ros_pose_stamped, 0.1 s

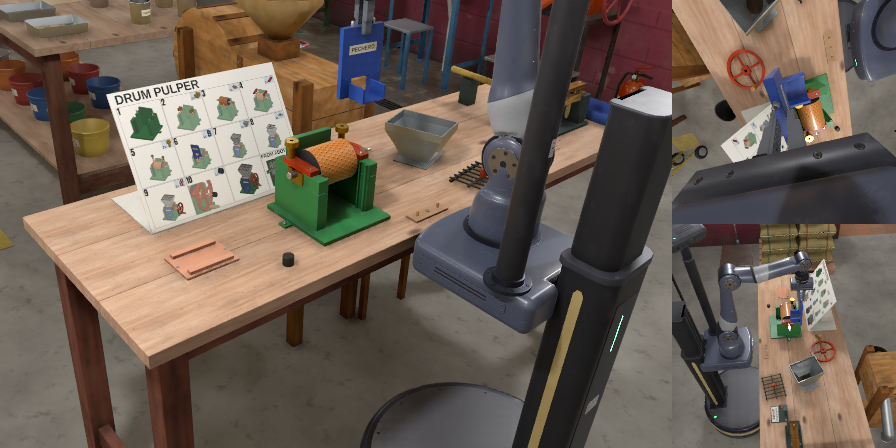R 473 44 390, 0 -1 -100, -100 6 0, 12. Base. Camera -574 1116 775, 61 -60 -51, -68 -74 6
pose: {position: {x: 0.4727, y: 0.0442, z: 0.3897}, orientation: {x: 0.686, y: -0.728, z: 0.004, w: 0.001}}
gripper: {position: 0.0117}
base: {forward: 0.0000, left: 0.0000, turn_left: 0.000}

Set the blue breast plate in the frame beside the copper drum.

pose: {position: {x: 0.4403, y: 0.0847, z: 0.3883}, orientation: {x: 0.691, y: -0.723, z: -0.001, w: 0.001}}
gripper: {position: 0.0000}
base: {forward: 0.0000, left: 0.0001, turn_left: 0.000}
